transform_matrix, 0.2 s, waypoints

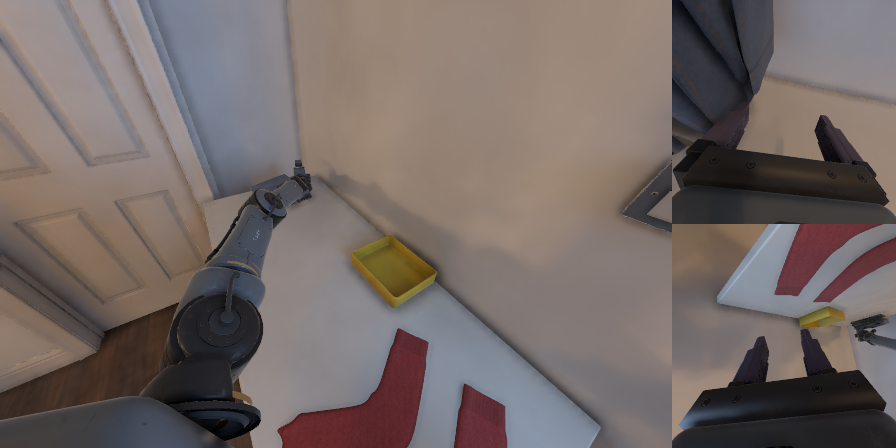R 476 -4 172, 24 78 -57, -95 30 0, 46. L 175 1117 125, -1 99 -12, -1 12 99, 93. Base. Head 80 38. Camera 175 85 598, 14 78 -62, 98 -17 0
right matrix: -0.172 -0.954 0.244 0.476 -0.546 0.299 0.783 -0.004 -0.820 0.001 -0.572 0.172; gripper: 0.046
left matrix: -1.000 -0.008 -0.010 0.175 -0.011 0.122 0.992 1.117 -0.006 0.992 -0.122 0.125; gripper: 0.093
base: 0.000 0.000 0.000
head: 1.396 0.663

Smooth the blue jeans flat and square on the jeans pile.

left matrix: -1.000 -0.010 -0.009 0.175 -0.011 0.121 0.993 1.117 -0.009 0.993 -0.121 0.135; gripper: 0.094
